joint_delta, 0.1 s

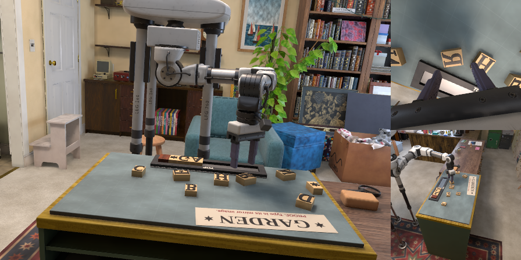R joints -90 91 89 107 89 91 121, 632 285 826, 0 0 -100, 66 -75 0, 61. Torso joints 555. Base. Camera 1524 185 1137, -97 -5 -25, -7 99 8

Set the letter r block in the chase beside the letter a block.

R507496508476510493562500 B500500500
